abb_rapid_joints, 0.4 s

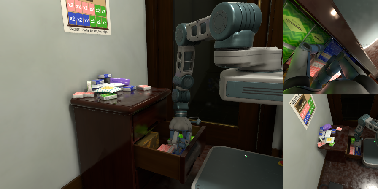R joints -64 104 86 92 -9 17 -128, 351 31 313, -10 28 -95, 3 96 28, 63, tips 0 -41 158, -23 0 97, 0 41 158, 15 0 129. Torso joints 353. Base. Camera 45 853 793, 52 -83 -23, -85 -52 -4
MoveAbsJ [-63.6,103.9,86.1,92.1,-8.9,16.7,-128.2], vmax, fine, tool0;
g_MoveTo 62.7;
Set_thumb [0.0,-40.6,158.0];
Set_index [-22.8,0.0,96.8];
Set_middle [0.0,41.1,157.7];
Set_ring [14.9,0.0,129.4];
Set_torso [353.1];
Set_base [0.0,0.0,0.0];

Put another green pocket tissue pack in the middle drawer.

MoveAbsJ [-65.1,104.1,83.4,94.5,-8.1,16.1,-127.4], vmax, fine, tool0;
g_MoveTo 62.8;
Set_thumb [0.0,-40.0,157.8];
Set_index [-23.6,0.0,98.1];
Set_middle [0.0,40.6,157.6];
Set_ring [17.4,0.0,126.8];
